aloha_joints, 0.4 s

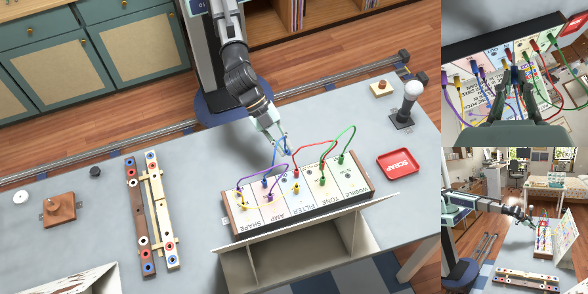R joints 6 86 82 84 30 -49 -13, 816 -2 948, 64 30 -70, -4 93 36, 13. Torso joints 667. Base. Camera 1392 -210 1903, -56 3 -83, 26 96 -14
[0.113, 1.493, 0.082, 0.084, 0.518, -0.851, -0.235, 0.14, 0.667, 0.000, 0.000, 0.000]

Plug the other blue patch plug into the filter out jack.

[0.058, 1.437, 0.078, 0.080, 0.241, -0.542, -0.191, 0.00, 0.667, 0.000, 0.000, 0.000]
